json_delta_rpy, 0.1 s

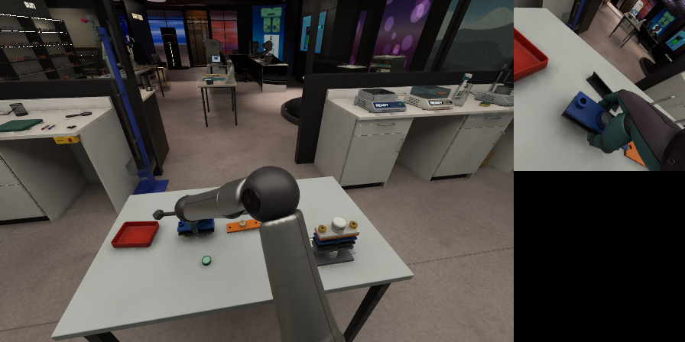R 633 214 38, 0 0 -100, 99 -10 0, 40, tips 16 19 124, 24 75 125, 7 74 125, -10 43 56, -22 42 51. Base. Camera 29 132 672, 81 -22 -54, -26 -97 0

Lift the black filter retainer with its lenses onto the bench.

{"arm": {"position": {"x": 0.1, "y": 0.0, "z": -3.5}, "grip": 0.26}}
